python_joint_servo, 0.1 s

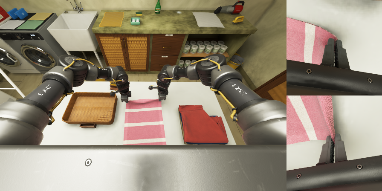R joints 75 7 -123 64 -54 2 -121, 542 -135 55, -3 0 -100, 100 4 -3, 5. L joints 75 8 -121 68 -54 -1 66, 528 131 55, -3 -1 -100, 100 4 -3, 4. Torso joints 909. Base. Head 0 58. Camera 120 0 790, 53 0 -85, 0 -100 0
right.servo_j([1.313, 0.123, -2.142, 1.120, -0.937, 0.038, -2.104])
right.gripper.move(0.005)
left.servo_j([1.305, 0.147, -2.113, 1.190, -0.950, -0.012, 1.144])
left.gripper.move(0.004)
torso.move(0.909)
base.move(0.000, 0.000, 0.000)
head.move(-0.001, 1.012)

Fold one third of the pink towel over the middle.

right.servo_j([1.351, 0.178, -2.116, 1.288, -0.960, -0.044, -2.027])
right.gripper.move(0.000)
left.servo_j([1.338, 0.191, -2.086, 1.339, -0.983, -0.082, 1.219])
left.gripper.move(0.002)
